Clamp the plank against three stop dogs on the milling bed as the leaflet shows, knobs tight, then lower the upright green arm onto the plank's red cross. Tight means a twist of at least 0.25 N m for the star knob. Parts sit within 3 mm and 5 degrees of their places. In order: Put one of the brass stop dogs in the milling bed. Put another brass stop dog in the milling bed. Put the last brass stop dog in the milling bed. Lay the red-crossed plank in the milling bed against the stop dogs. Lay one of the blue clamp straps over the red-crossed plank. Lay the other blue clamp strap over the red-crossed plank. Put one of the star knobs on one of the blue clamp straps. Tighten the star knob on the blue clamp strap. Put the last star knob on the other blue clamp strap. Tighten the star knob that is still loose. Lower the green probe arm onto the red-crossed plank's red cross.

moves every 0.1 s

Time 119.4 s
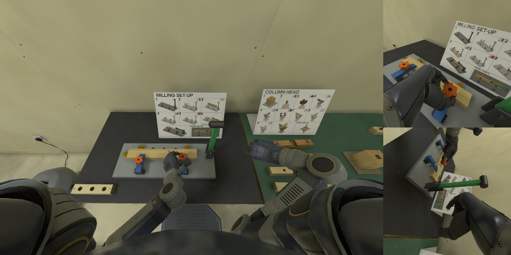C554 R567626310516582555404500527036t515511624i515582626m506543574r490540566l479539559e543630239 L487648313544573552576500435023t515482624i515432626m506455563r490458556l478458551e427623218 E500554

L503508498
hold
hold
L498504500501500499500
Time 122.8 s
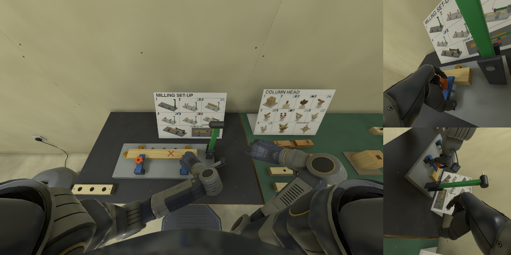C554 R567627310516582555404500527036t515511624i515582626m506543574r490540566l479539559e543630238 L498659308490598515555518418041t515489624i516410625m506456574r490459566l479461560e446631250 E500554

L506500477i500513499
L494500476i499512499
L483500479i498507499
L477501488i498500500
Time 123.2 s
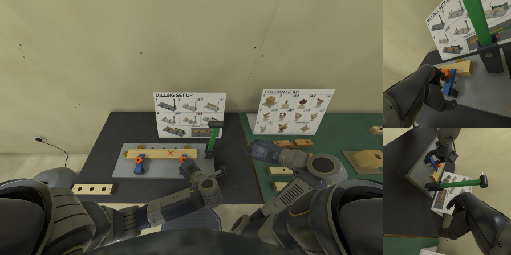C554 R567627310515582556404500527036t515511624i515582626m506543574r490540566l479539559e542630239 L495659301490598515554518418033t515489624i517426624m506456574r490459566l479461560e443631247 E500554

L476501498i497497501
L480501508i497494501
L485501515i498492501
L495501520i499490501
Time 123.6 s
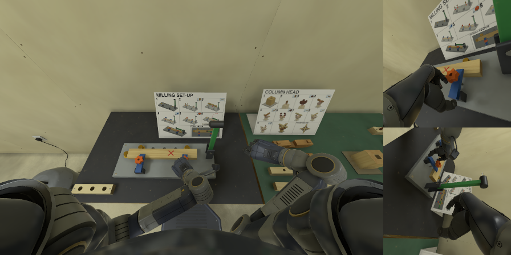C554 R567626310516582556404500527036t515511624i515582626m506543574r490540566l479539559e543630239 L489660304490598514555517418034t515489624i514424625m506456574r490459566l479461560e439631241 E500554

L504500522i500490500
L514499519i501493500
L521499512i502498500
L523499502i503502500
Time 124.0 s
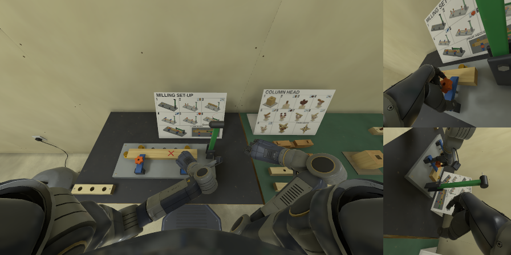C554 R567627310516582555404500527036t515511624i515582626m506543574r490540566l479539559e543630238 L494660310490598514555517418041t515489624i513410625m506456574r490459566l479461560e444631247 E500554

L521500492i503506500
L514500484i502509500
L506499478i501512500
L495500477i499512500
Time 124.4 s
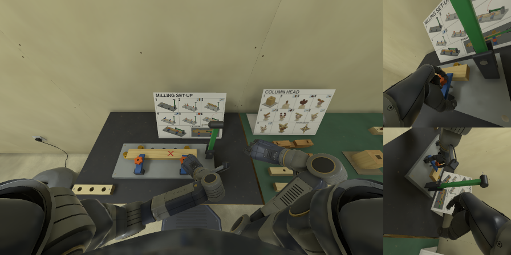C554 R567627309515582555404500527036t515511624i515582626m506543574r490540566l479539559e543630238 L499659305491598515554518418039t515489624i519413625m506456574r490459566l479461560e446631250 E500554

L484501479i498510500
L477501487i497503500
L475501497i497498501
L478501508i497494501
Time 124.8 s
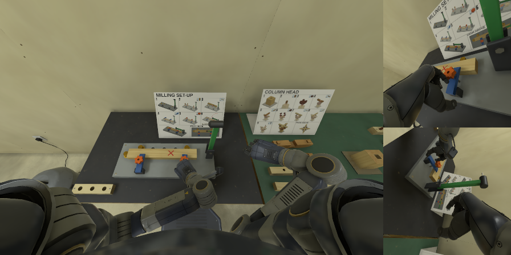C554 R567626310516582556404500527036t515511624i515582626m506543574r490540566l479539559e543630239 L492660301490598515554518418032t515489624i517427625m506456574r490459566l479461560e440631243 E500554

L485501516i497492501
L495501521i498490500
L504500522i499490500
L514499519i500493500
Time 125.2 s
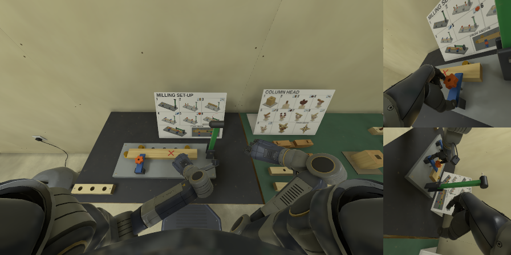C554 R567626310516582555404500527036t515511624i515582626m506543574r490540566l479539559e544630239 L490660309490598514555517418038t515489624i512414625m506456574r490459566l479461560e441631243 E500554

L521499512i501498500
L523499502i502502500
L521499494i503505500
L513499492i503509500
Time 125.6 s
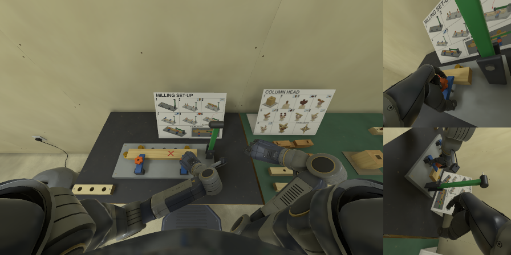C554 R567627310516582555404500527036t515511624i515582626m506543574r490540566l479539559e543630238 L498660309490598515555518418041t515489624i515409625m506456574r490459566l479461560e446631250 E500554

Li502511500
Li500511500
Li499510500
hold
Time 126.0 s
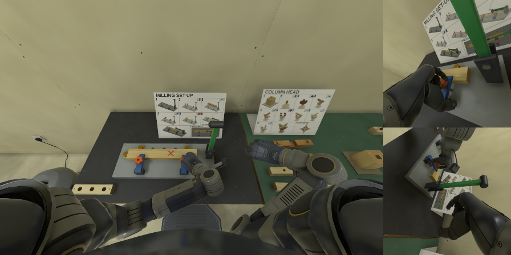C554 R567627310516582555404500527036t515511624i515582626m506543574r490540566l479539559e543630238 L499660309490598515554518418037t515489624i517417625m506456574r490459566l479461560e447631251 E500554

Li498507500
hold
hold
hold
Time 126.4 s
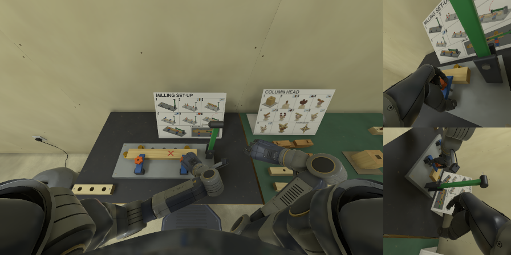C554 R567627310515582555404500527036t515511624i515582626m506543574r490540566l479539559e543630238 L499660309490598515554518418036t515489624i516420625m506456574r490459566l479461560e447631251 E500554

L498501498i498503500
Li498502500
L499501491i498501500
L500501482
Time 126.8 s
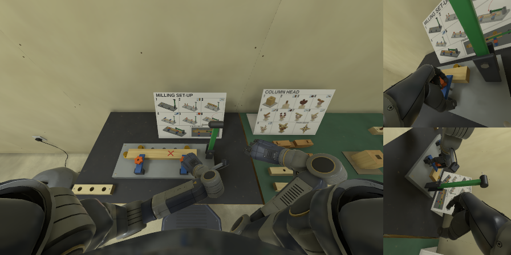C554 R567627310515582555404500527036t515511624i515582626m506543574r490540566l479539559e543630238 L499660308491598515554518418036t515489624i516420626m506456574r490459566l479461560e447631251 E500554

L494501478i498501499
L485501478i497499499
L478501486
L475501496i497493500
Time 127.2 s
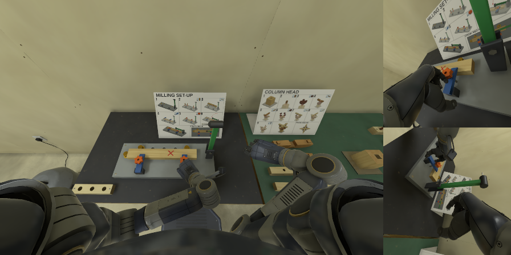C554 R567626310515582556404500527036t515511624i515582626m506543574r490540566l479539559e543630239 L494660300490598515554518418033t515489624i514425625m506456574r490459566l479461560e442631246 E500554

L478501506i498491500
L484501515i499490500
L494500521i500490500
L503500522
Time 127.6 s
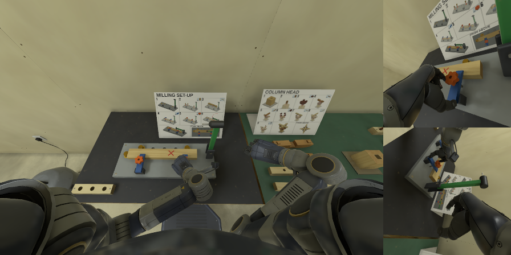C554 R567626310516582556404500527036t515511624i515582626m506543574r490540566l479539559e543630239 L489660305490598514555517418037t515489624i513417625m506456574r490459566l479461560e440631241 E500554

L513499518i501496501
L520499512i502500501
L522499502i503503501
L521500491i503506501
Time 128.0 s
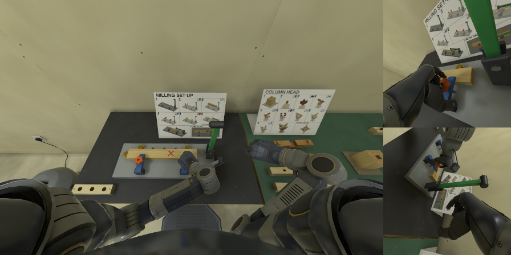C554 R567627310516582555404500527036t515511624i515582626m506543574r490540566l479539559e543630238 L496660310490598515555518418042t515489624i515408625m506456574r490459566l479461560e445631249 E500554

L514500482i502509501
L505500477i500511500
L493500476i499513500
L482501478i496511499
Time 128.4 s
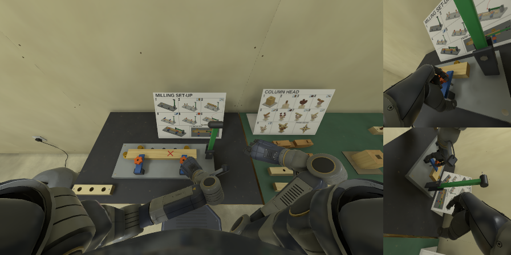C554 R566627309515582555404500527036t515511624i515582626m506543574r490540566l479539559e542630238 L498660303491598515553518417036t515489624i519420626m506456574r490459566l479461560e444631248 E500554

L475501488i496503499
L474501499i497498500
L479501509i498494500
L487501518i498492501
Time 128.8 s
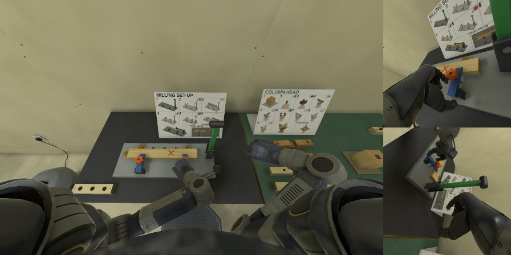C554 R567626310516582556404500527036t515511624i515582626m506543574r490540566l479539559e543630239 L489660303490598514554517418033t515489624i514426625m506456574r490459566l479461560e440631241 E500554

L497501522i499490500
L507500522i500490500
L517499516i501494500
L523499509
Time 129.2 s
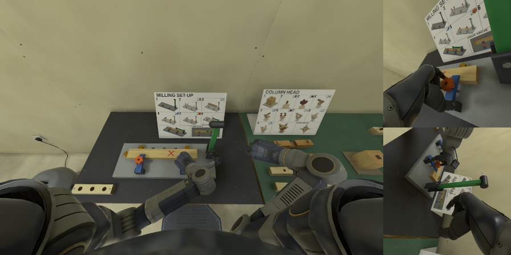C554 R567627310516582555404500527036t515511624i515582626m506543574r490540566l479539559e543630238 L493661310490598514555517418040t515489624i513411625m506456574r490459566l479461560e443631245 E500554

L520499508i503503501
L511500511i503507501
L493500506i502507501
L474499498i500504500
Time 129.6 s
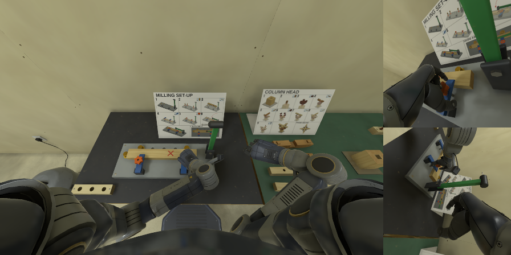C554 R567627310515582555404500527036t515511624i515582626m506543574r490540566l479539559e543630238 L495661314490598514555517418038t515489624i516416626m506456574r490459566l479461560e445631249 E500554

L475499495
L488499497
hold
Li500499500
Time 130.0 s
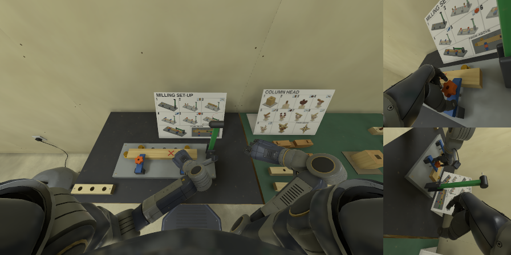C554 R567626310516582555404500527036t515511624i515582626m506543574r490540566l479539559e543630239 L489661313491599514555517418037t515489624i515418625m506456574r490459566l479461560e442631244 E500554

hold
hold
L499499500496502497500t500496500i500505500
L499498501492505495500i500505500
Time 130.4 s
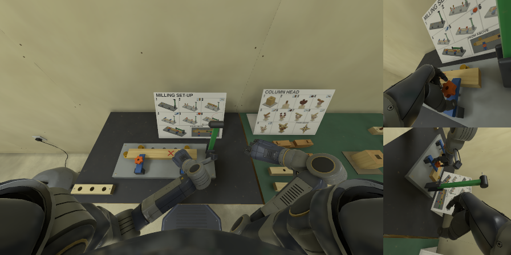C554 R567627310516582555404500527036t515511624i515582626m506543574r490540566l479539559e543630238 L489661313492599512554514417036t515488624i515418626m506456574r490459566l479461560e442631244 E500554

L499497501491506494500t500496500i500505500
L499497501491505494500t500496500i500505500
Lt500496500i500505500
L499499499499501499500t500496500i500505500
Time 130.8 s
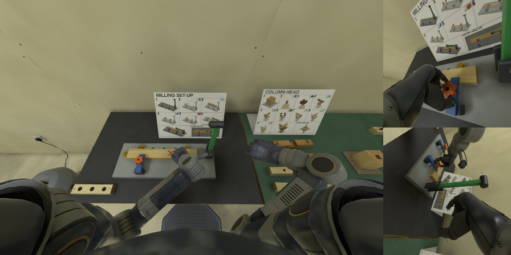C554 R567627310516582555404500527036t515511624i515582626m506543574r490540566l479539559e543630238 L489660313500600500548500413026t515482625i515426626m506456574r490459566l479461560e442631243 E500554

Lt500496500i500505500
L500499499t500496500i500503500
Lt500496500i500501500
L500500499500502500500t500499500i500502500
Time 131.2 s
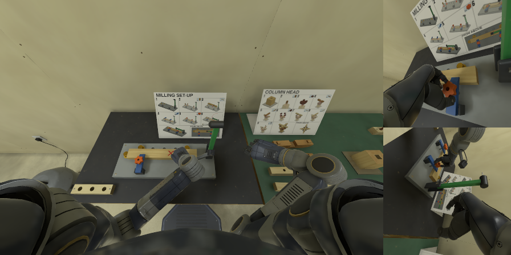C554 R567627310516582555404500527036t515511624i515582626m506543574r490540566l479539559e543630238 L489660313500600500548500412023t515479625i515427626m506456574r490459566l479461560e442631243 E500554

L500500499500514500500t501491498i501511498m500500499r500500499l500499499
L499500499500526500500t501483496i502521495m500500497r500500497l500500497
L499500498500527500500t502476493i504526492l501500497
L499499498500523500500t500477494m500500497r500500497l501500497
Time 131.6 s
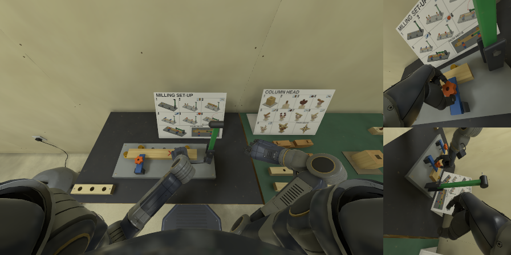C554 R567627310516582555404500527036t515511624i515582626m506543574r490540566l479539559e543630238 L489660313500600500516500401020t518477624i515428626m506456571r490460563l479461557e439630235 E500554

L500499499500521500500t499476493i504527491m500500497r500500497l501499497
L500499499501520500500m500500497
L500499498501520499500i503526492m500500497r500500497l500500498
L500499498500521499500t497476493m500500497r500500497l500500498
